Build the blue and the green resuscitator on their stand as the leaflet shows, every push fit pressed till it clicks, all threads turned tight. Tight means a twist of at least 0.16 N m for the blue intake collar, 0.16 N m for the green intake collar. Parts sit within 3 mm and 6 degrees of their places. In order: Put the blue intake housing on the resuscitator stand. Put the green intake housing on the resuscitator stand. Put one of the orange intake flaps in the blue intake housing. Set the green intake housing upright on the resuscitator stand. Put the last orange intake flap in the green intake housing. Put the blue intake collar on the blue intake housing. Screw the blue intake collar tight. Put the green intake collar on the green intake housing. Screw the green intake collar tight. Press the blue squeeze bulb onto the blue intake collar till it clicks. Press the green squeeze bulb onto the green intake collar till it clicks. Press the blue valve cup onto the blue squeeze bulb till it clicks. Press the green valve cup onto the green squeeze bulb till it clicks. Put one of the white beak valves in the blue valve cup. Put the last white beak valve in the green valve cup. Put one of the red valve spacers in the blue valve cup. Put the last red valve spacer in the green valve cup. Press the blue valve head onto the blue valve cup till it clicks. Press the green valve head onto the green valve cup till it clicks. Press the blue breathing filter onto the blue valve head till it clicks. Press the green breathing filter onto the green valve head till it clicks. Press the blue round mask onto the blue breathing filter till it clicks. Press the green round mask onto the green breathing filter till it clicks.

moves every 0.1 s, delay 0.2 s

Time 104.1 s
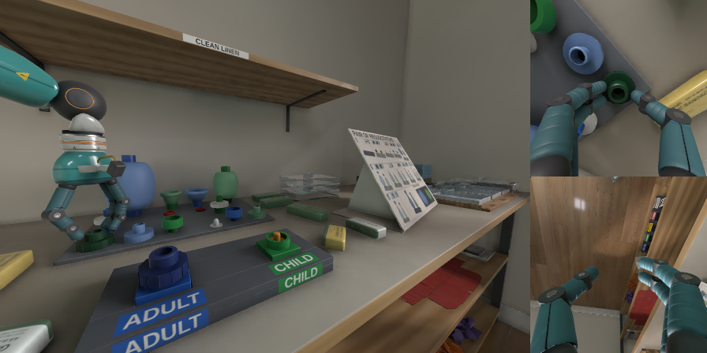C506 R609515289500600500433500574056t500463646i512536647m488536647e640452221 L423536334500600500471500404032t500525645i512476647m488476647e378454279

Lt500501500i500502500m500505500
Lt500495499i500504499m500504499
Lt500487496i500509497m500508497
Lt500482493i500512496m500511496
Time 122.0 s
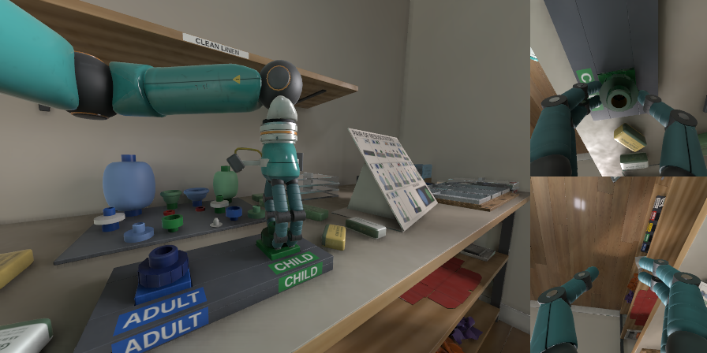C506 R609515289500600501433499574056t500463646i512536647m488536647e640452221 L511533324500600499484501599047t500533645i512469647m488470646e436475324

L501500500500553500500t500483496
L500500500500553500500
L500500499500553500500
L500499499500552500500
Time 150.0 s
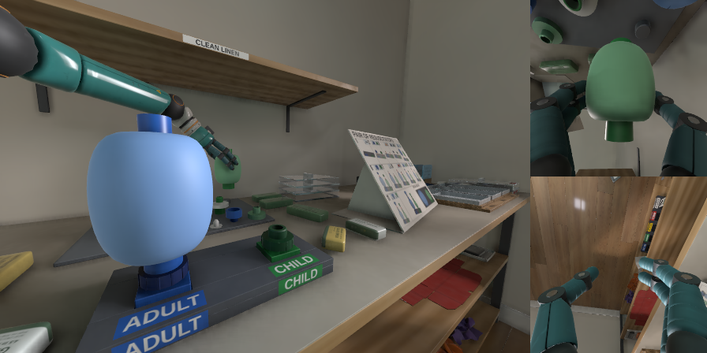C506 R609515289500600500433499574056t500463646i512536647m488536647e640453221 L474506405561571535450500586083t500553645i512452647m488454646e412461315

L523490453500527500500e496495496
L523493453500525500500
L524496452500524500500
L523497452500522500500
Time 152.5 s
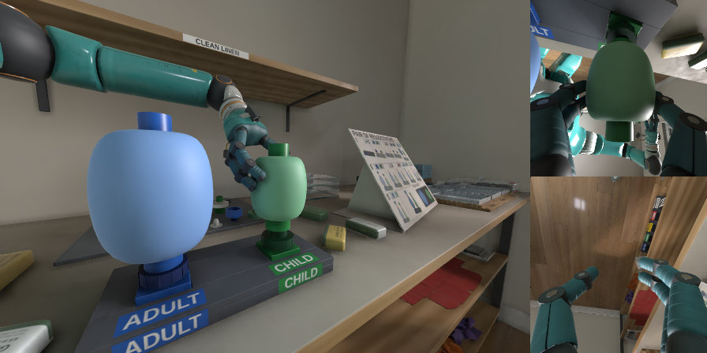C506 R609515289500600500433500574056t500463646i512536647m488536647e640452221 L510510324549571450572500569083t500553645i512452647m488454646e416463318

hold
hold
L499503500
L499507500
L500509500
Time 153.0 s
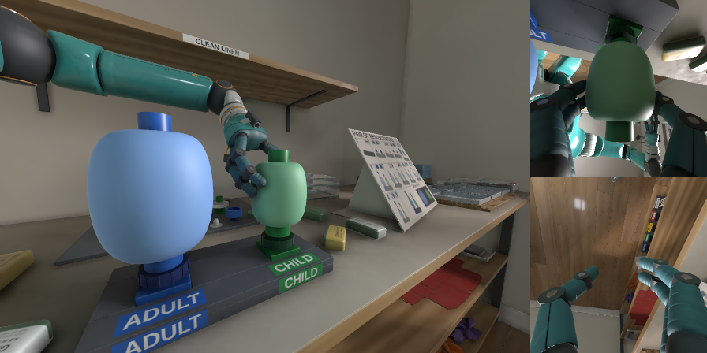C506 R609515289500600500433500574056t500463646i512536647m488536647e640452221 L510511324549571450572500569083t500553645i512452647m488454646e416463318

L500512500
L500515500
L500518501t500463495i500529497m500529496
hold
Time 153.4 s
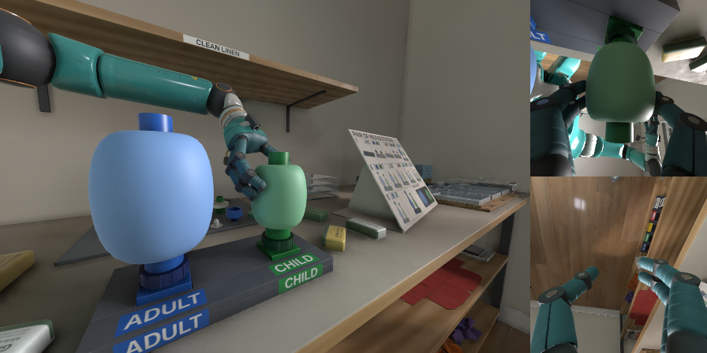C506 R609515289500600501433499574056t500463646i512536647m488536647e640453221 L510512325549571450572499569083t500553645i512452646m488454646e416464318

L499517500
hold
hold
L499511500
L499505500
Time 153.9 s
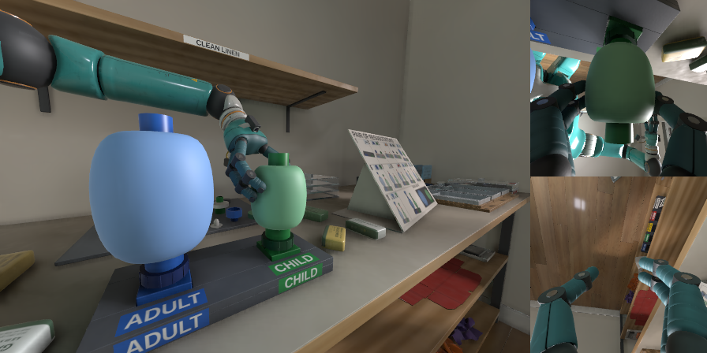C506 R609515289500600501433499574056t500463646i512536647m488536647e640453221 L510513325550571449572499569083t500553645i512451646m488453646e416465318

L500499500
L500495500
L500495499
L500496499
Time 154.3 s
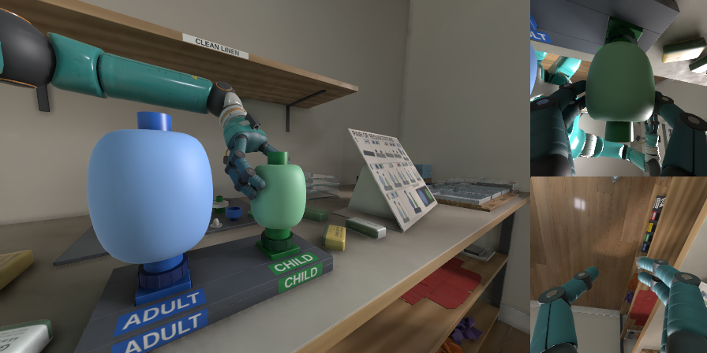C506 R609515289500600500433500574056t500463646i512536647m488536647e640452221 L510512325549571450572500569083t500553645i512451646m488454646e416464318

hold
hold
L500502500500500500500t500472498i500523498m500522498e501496500
L500504500t500490500i500508500m500508500e501497500
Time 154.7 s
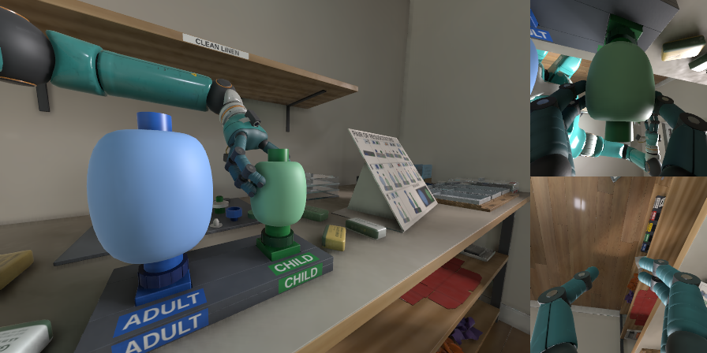C506 R609515289500600501433499574056t500463646i512536647m488536647e640452221 L510511324549572450572500569083t500553645i512451646m488454646e416464318

L500503500t500501500i500499500m500499500e500500500
Lt500502500i500498500m500498500
Lt500502500i500497500m500497500
Lt500503500i500496500m500496500
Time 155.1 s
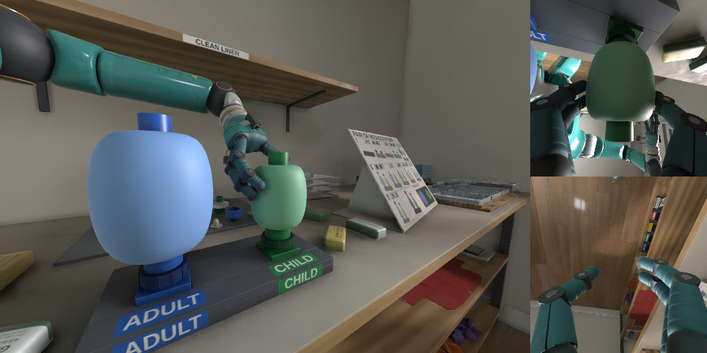C506 R609515289500600500433500574056t500463646i512536647m488536647e640452221 L510512324549571450572500569086t500555645i512450646m488452646e416463318

Lt500510500i500489500m500487500
Lt500510500i500488500m500486500
Lt500507500
Lt500502500
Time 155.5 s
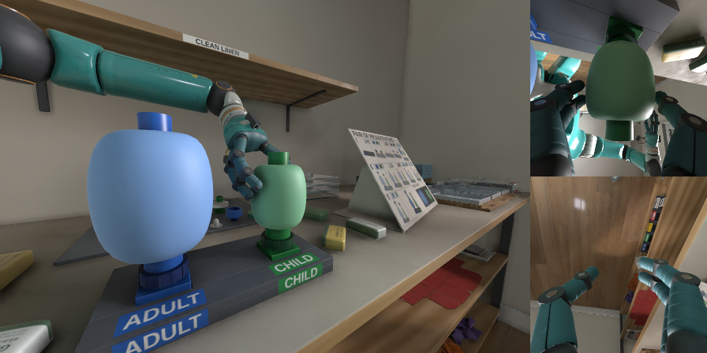C506 R609515289500600501433499574056t500463646i512536647m488536647e640452221 L510512324549571450572500569101t500562645i512442647m488443647e416463318

hold
hold
L493490508
L485479516
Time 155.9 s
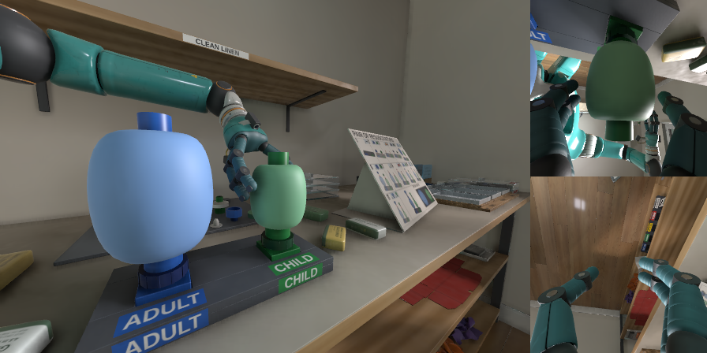C506 R609515289500600500433499574056t500463646i512536647m488536647e640452221 L510512324549572450572500569112t500565645i512436647m488436647e416463318

L478471521501499500500
L474471524501497501500t500495500i500504500m500504500
L473480525503492504500t500487500i500512500m500512500
L475494524505487506500i500512500m500512500
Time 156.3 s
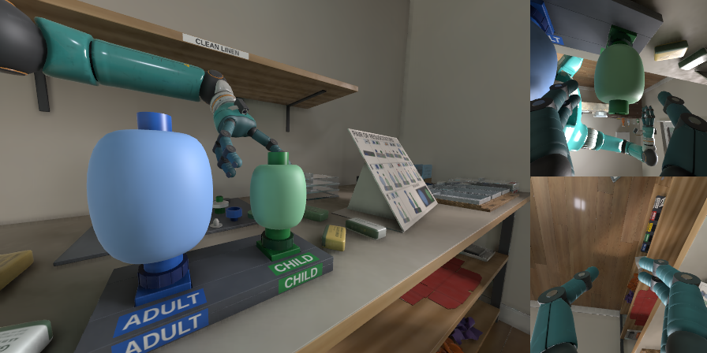C506 R609515289500600500433499574056t500463646i512536647m488536647e640452221 L503502332549572451571499570112t500565645i512436647m488436647e414460316

L477507522507484509500t500491500i500512500m500512500
L481515520508484512500t500495500i500512500m500512500
L486517519509487514500t500496500i500512500m500512500
L490517519508489515500t500495500i500510500m500510500
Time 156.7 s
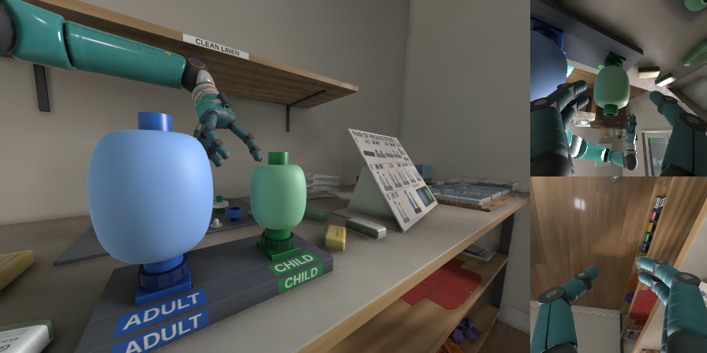C506 R609515289500600500433499574056t500463646i512536647m488536647e640452221 L493501341550579465558500581087t500553645i512449647m488449647e408456312

L493517521507488516500t500492500i500505500m500505500
L496518524507487516500t500491500i500503500m500503500
L498520525506486515500t500499500i500503500m500503500e520494509
L499521525505485515500t500487499i500513498m500513498
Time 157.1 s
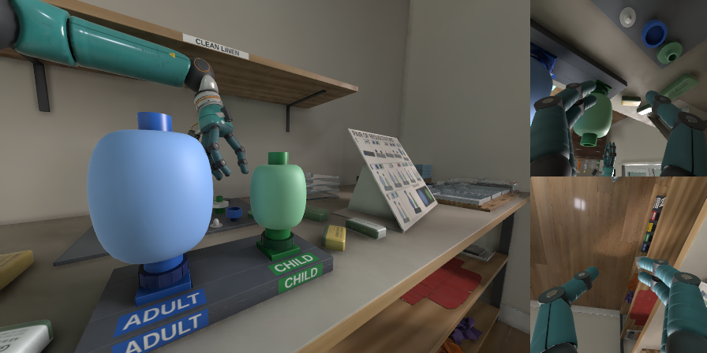C506 R609515289500600500433500574056t500463646i512536647m488536647e640452221 L488510352533593485539501592068t500546645i512461647m488461647e410454313

L499521526504484515500t500497500i500502500m500502500
L498522526503484515500t500483498i500509499m500509499
L498519521502486513500t500502500i500494501m500494501
L499514515502490510500
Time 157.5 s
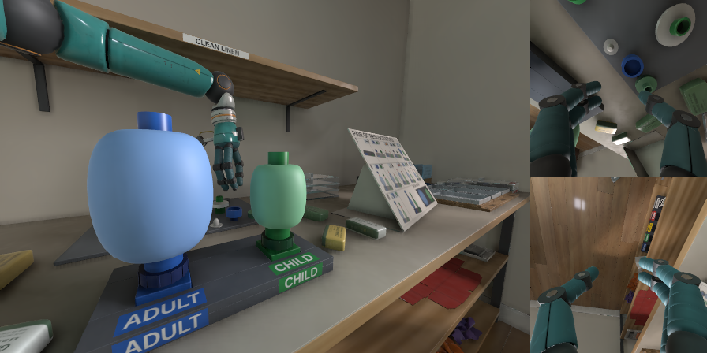C506 R609515289500600500433500574056t500463646i512536647m488536647e640452221 L486519364512599497516501599053t500537645i512467646m488467646e420453317

L499508508501494506500t500507501
hold
hold
hold
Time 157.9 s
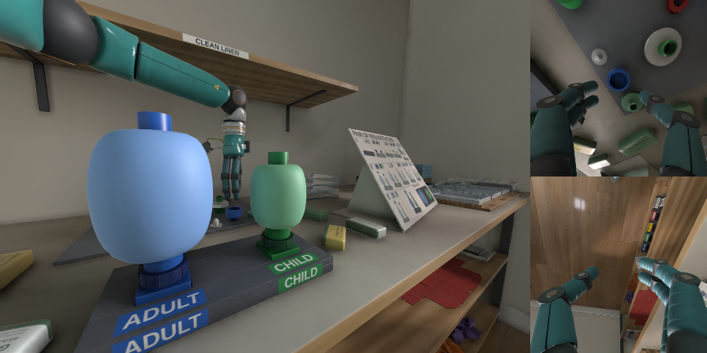C506 R609515289500600500433500574056t500463646i512536647m488536647e640452221 L485525370500600499503501600058t500539645i512463647m488463647e430454321

hold
L499511500t500495500i500505500m500505500
L498521500
L498524500t500495500
L499521501t500492499i500506499m500506499
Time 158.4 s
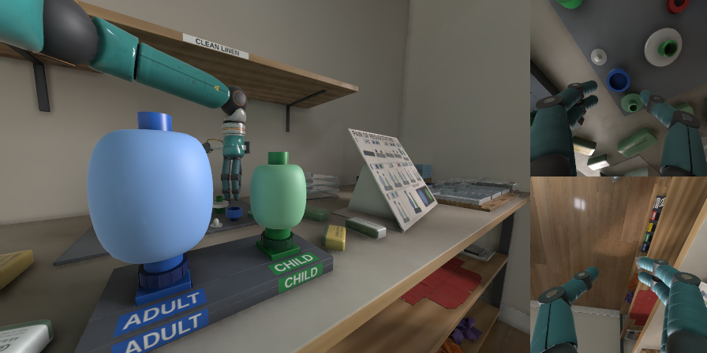C506 R609515289500600501433499574056t500463646i512536647m488536647e640452221 L485526370500600500503500600058t500538646i512463647m488463647e430455321

L499516500t500497500i500503500m500503500
L500511500t500495500i500505500m500505500
L500506500t500496500i500504500m500505500
L500503500t500495500i500505500m500505500
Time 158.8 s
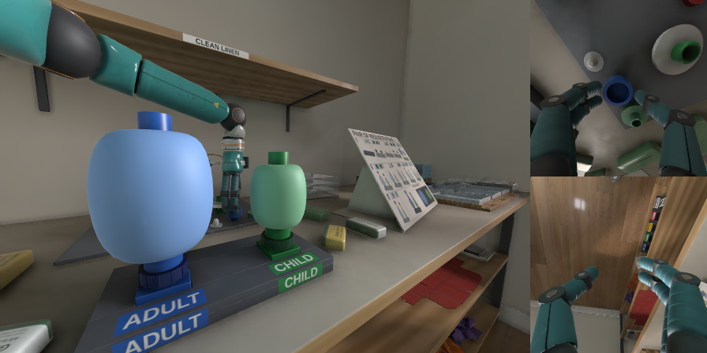C506 R609515289500600500433500574056t500463646i512536647m488536647e640452221 L485536370500600499503501600044t500531645i512469646m488469646e430459322

Lt500498500i500505500m500505500
Lt500490497i500507498m500507498
Lt500476491i500518494m500518494
Lt500464483i500527490m500527490
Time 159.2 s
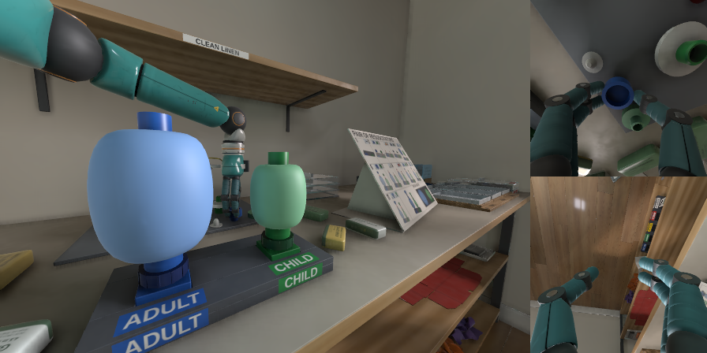C506 R609515289500600501433499574056t500463646i512536647m488536647e640452221 L485537370500600500503500600038t500528646i512473647m488474647e430460322

Lt500464482i500528489m500527489
Lt500464482i500529489m500528489
L500499500
L500493500t500465483
